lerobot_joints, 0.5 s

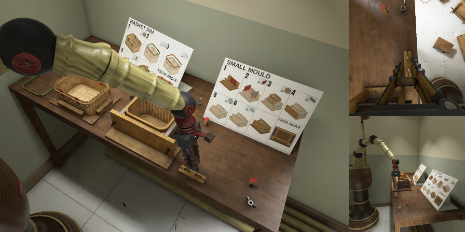R joints 10 47 24 59 -19 39 -119, 800 -191 80, 16 -24 -96, -83 -55 0, 22. Torso joints 288. Base. Camera 474 -556 869, 34 57 -75, 89 -45 6
{"j1.pos": 9.9, "j2.pos": 47.1, "j3.pos": 24.2, "j4.pos": 59.4, "j5.pos": -19.2, "j6.pos": 38.9, "j7.pos": -119.4, "grip.pos": 17, "t1.pos": 287.8, "forward.pos": 0.0, "left.pos": 0.0, "turn_left.pos": 0.0}

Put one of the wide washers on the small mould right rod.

{"j1.pos": 11.0, "j2.pos": 51.5, "j3.pos": 23.8, "j4.pos": 56.5, "j5.pos": -19.4, "j6.pos": 37.4, "j7.pos": -120.6, "grip.pos": 17, "t1.pos": 287.8, "forward.pos": 0.0, "left.pos": 0.0, "turn_left.pos": 0.0}
